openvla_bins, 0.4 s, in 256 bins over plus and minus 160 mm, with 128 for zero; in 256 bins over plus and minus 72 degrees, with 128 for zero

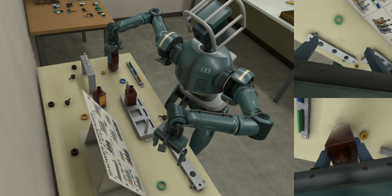R -216 -249 1531, -9 72 69, -60 52 -61, 51. L 78 210 928, -9 72 69, -73 -52 44, 110. Base. Camera 995, 9 -72 -69

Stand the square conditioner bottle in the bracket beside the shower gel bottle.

145 108 68 128 131 132 105 128 128 128 128 128 128 255 128 128 128
